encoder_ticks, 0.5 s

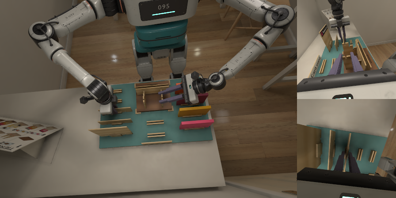R joints 105 56 -118 102 -85 74 -44, 459 -306 61, 0 0 -100, -100 6 0, 17. L joints 96 34 -118 96 -10 29 -92, 455 -56 134, -5 -88 -47, -100 6 -1, 33. Torso joints 376. Base. Camera 761 -97 888, -38 -3 -93, 12 99 -8
3245,2684,711,3205,1087,2890,1551,17,3143,2434,706,3144,1931,2382,997,33,376,0,0,2048

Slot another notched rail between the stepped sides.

3244,2683,711,3204,1087,2890,1550,0,3142,2434,706,3144,1931,2382,996,0,376,0,0,2048
